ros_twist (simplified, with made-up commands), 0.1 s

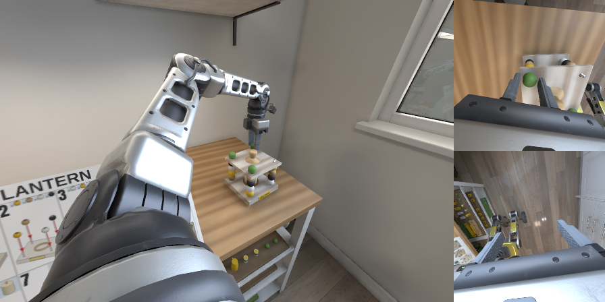R 305 -351 446, 0 0 -100, 0 -100 0, 110. L 459 552 155, 0 0 -100, -14 -99 0, 36. Base. Head 62 30. Camera 83 80 466, 41 77 -50, 88 -47 0

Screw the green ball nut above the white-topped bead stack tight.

right_twist: {linear: {x: 0.000, y: 0.000, z: 0.000}, angular: {x: 0.00, y: 0.00, z: 0.00}}
right_gripper: {position: 0.110}
left_twist: {linear: {x: 0.000, y: 0.000, z: 0.000}, angular: {x: 0.02, y: 0.04, z: 2.28}}
left_gripper: {position: 0.036}
cmd_vel: {linear: {x: 0.000, y: 0.000}, angular: {z: 0.00}}
head: {pan: 0.00, tilt: 0.00}
